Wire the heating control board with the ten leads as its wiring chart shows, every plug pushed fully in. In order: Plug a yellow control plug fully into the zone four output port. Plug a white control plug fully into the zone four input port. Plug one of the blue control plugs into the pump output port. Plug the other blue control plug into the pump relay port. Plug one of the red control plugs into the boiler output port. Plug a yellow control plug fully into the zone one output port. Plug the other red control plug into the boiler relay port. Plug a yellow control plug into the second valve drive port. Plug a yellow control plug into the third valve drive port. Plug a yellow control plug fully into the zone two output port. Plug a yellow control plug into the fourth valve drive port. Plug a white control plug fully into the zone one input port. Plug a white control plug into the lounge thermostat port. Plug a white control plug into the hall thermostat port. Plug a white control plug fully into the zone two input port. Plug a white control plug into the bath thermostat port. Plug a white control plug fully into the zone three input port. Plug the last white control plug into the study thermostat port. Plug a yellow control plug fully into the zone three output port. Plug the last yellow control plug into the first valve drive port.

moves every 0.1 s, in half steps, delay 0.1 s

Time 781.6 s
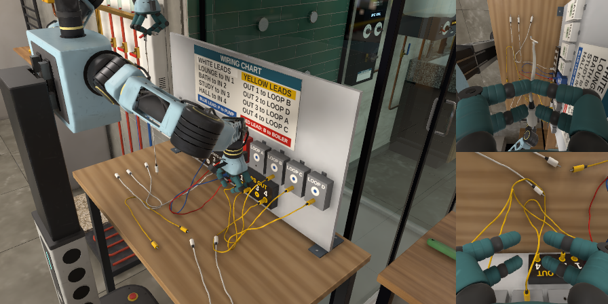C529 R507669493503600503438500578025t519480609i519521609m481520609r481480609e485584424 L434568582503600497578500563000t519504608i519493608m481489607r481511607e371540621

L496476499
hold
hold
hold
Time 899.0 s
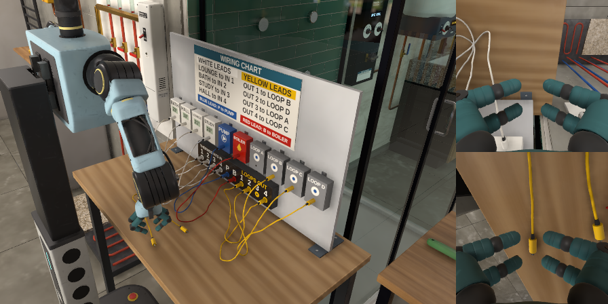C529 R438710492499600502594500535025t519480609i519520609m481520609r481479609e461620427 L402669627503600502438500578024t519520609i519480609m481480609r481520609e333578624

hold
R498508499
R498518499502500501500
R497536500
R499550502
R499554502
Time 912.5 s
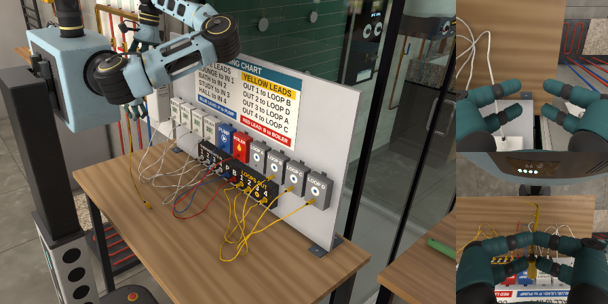C529 R438584530480597485438499578000t519496608i519506608m481511607r481489607e497550486 L402669627504600502438500578024t519520609i519480609m481480609r481520609e332578624

R622554398492498507500
R626560398492498507500
R625576413493500502500
R619596431497500498500
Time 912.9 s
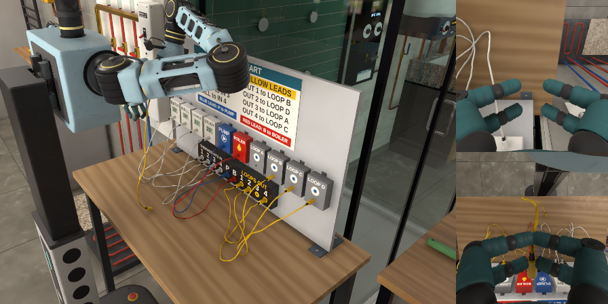C529 R457593515475595482437498578000t519496608i519506608m481511607r481489607e502561462 L402669627504600502438500578024t519520609i519480609m481480609r481520609e332578624

R606618456502500491500
R591634478506500487500
R577648492508500483500
R565656495512500482500
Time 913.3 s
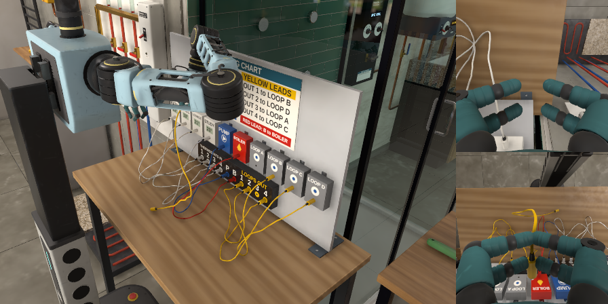C529 R474612509477596483438499578000t519496608i519506608m481511607r481489607e499571444 L402669627504600502438500578024t519520609i519480609m481480609r481520609e332578624

R555662492513498480500e481534462
R547664486515498478500
R550662488513498480500
R558658495515500481500
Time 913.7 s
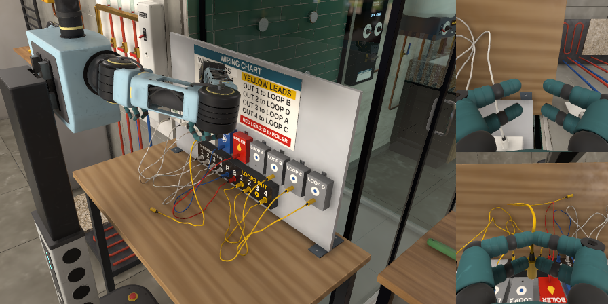C529 R483638508486598489438500578000t519496608i519506608m481511607r481489607e496577438 L402669627503600502438500578024t519520609i519480609m481480609r481520609e332578624

R573650507515500481500
R586644520515500481500
R599636530514500483500
R604630536512500484500
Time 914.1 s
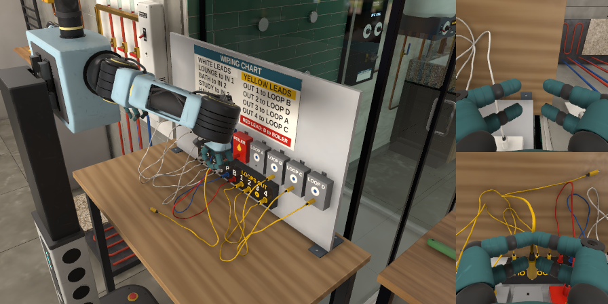C529 R494662510494600496438500578000t519496608i519506608m481511607r481489607e495583438 L402669627503600502438500578024t519520609i519480609m481480609r481520609e332578624

R598632537511500486500
R586640533508500486500e510554571
R561650523
R539650515
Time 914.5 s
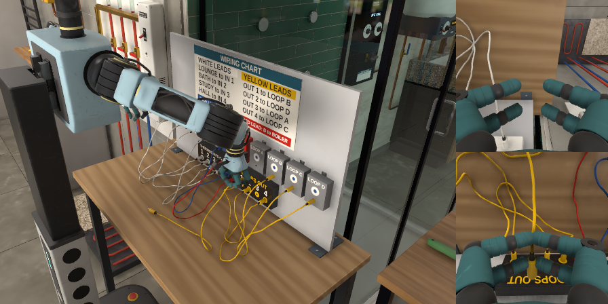C529 R510684516500600500438500578000t519496608i519506608m481511607r481489607e497592447 L402669627503600503438500578024t519520609i519480609m481480609r481520609e332578624

R532622518
R533584523501500498500
R533544526
R527520521
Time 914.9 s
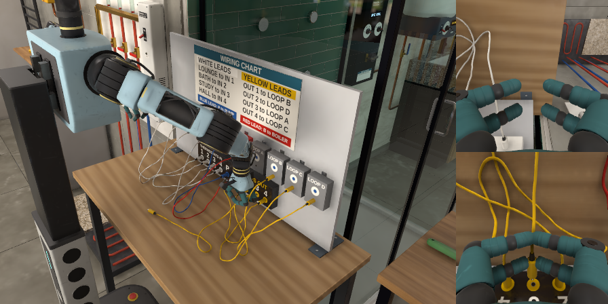C529 R515703519501600501437500578000t519496608i519506608m481511607r481489607e496601459 L402669627503600503438500578024t519520609i519480609m481480609r481520609e332578624

R516508512
R508502506
hold
hold
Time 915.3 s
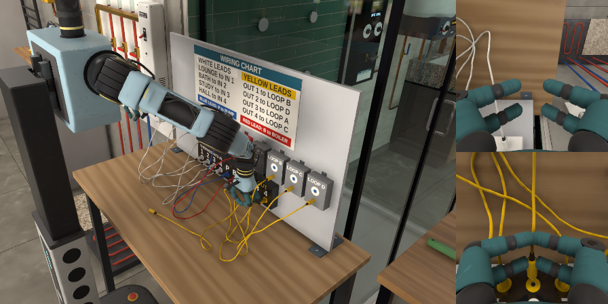C529 R518705521501600501437500578000t519496608i519506608m481511607r481489607e495603463 L402669627503600502438500578024t519520609i519480609m481480609r481520609e332578624

hold
hold
hold
hold
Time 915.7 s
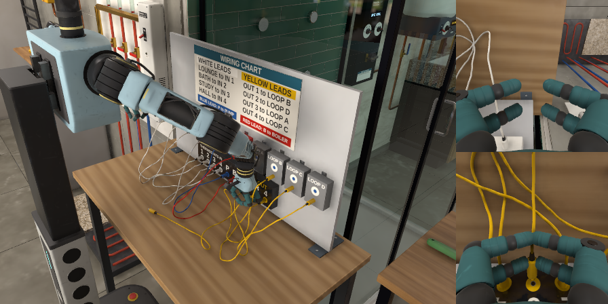C529 R518705521501600501437500578000t519496608i519506608m481511607r481489607e495603463 L402669627503600502438500578024t519520609i519480609m481480609r481520609e332578624

R500498500
hold
hold
hold
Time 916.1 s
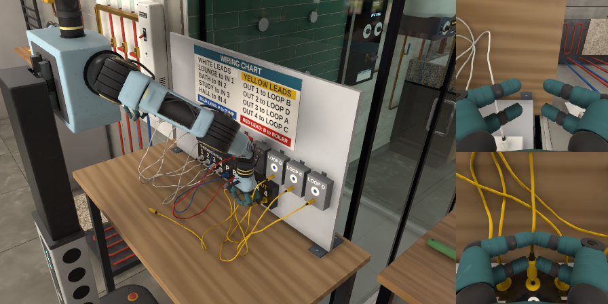C529 R518705521501600501437500578000t519496608i519506608m481511607r481489607e495603463 L402669627503600502438500578024t519520609i519480609m481480609r481520609e332578624

hold
hold
hold
hold
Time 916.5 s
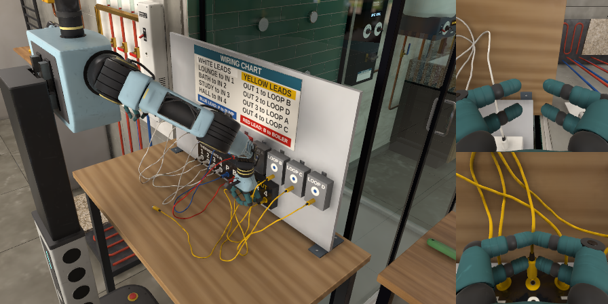C529 R518704521501600501437500578000t519496608i519506608m481511607r481489607e495603464 L402669627503600502438500578024t519520609i519480609m481480609r481520609e332578624

R499500502
R502502504499500502500
R503502505
R506500505
R506498505
R508498506
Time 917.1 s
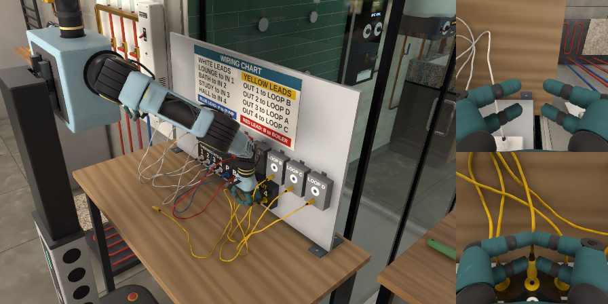C529 R519705522501600500437500578000t519496608i519506608m481511607r481489607e495604465 L402669627503600502438500578024t519520609i519480609m481480609r481520609e332578624

R508498506
R508498506
R509498507m500484486
R511498509t500513489i500481482m500490492r500510492
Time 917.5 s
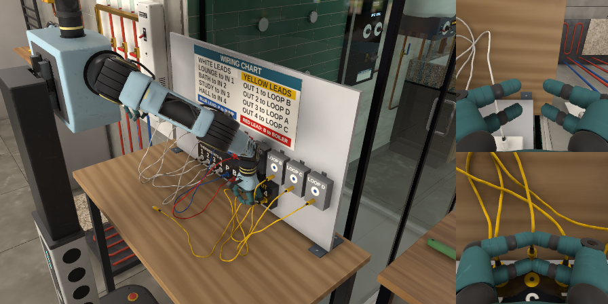C529 R520705524501600500438500578000t519496608i519506608m481505603r481495603e495604467 L402669627503600502438500578024t519520609i519480609m481480609r481520609e332578624

R513498510
R515498510
Rm500489492r500511492
hold
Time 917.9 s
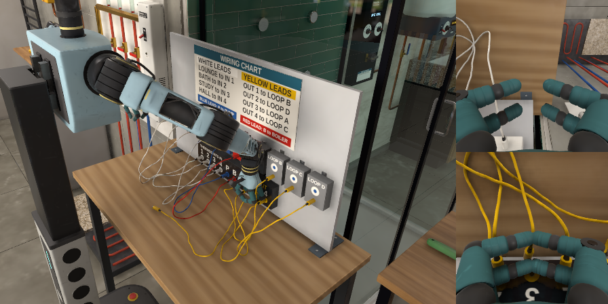C529 R523705525500600500437500578000t519496608i519506608m481505603r481495603e495605469 L402669627503600502438500578024t519520609i519480609m481480609r481520609e332578624

R494498495m500489491r500511491
R487498490
R487498487
hold
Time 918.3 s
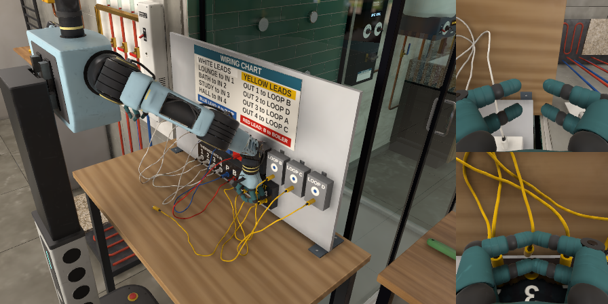C529 R523704525501600500437500578000t519496608i519506608m481505604r481495604e495605469 L402669627503600502438500578024t519520609i519480609m481480609r481520609e332578624

hold
hold
hold
hold
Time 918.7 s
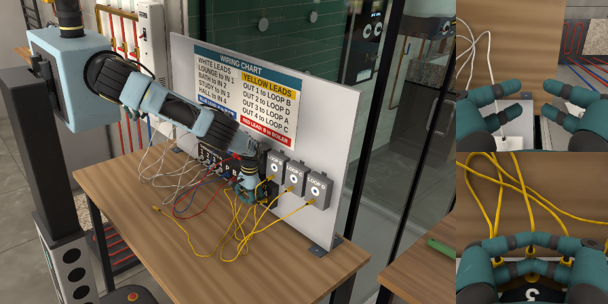C529 R522704524501600500437500578000t519496608i519506608m481505604r481495604e495604468 L402669627503600502438500578024t519520609i519480609m481480609r481520609e332578624

hold
hold
R495492496501500498500
R491482493502500497500
